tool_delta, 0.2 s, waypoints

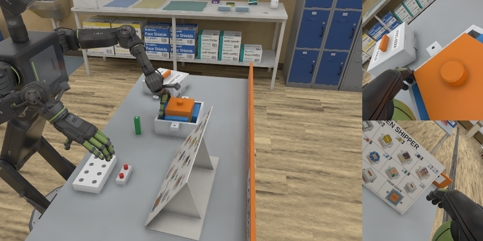R -284 568 667, 0 100 0, 98 0 -20, 96, tips 15 -25 116, 21 118 116, 4 119 118, -12 119 114, -28 112 97. L -91 768 1234, 0 100 -1, -20 -1 -98, 96, tips 15 24 118, 21 -120 115, 5 -120 117, -12 -113 118, -29 -112 97. Base. Camera 865, -1 57 82, 100 1 0

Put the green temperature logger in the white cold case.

R500500500500500499500t500500500i500500500m500500500r500500500l500502499 L500500482499500499499t500501498i500497498m500501502r500494497l500498498 B500500500
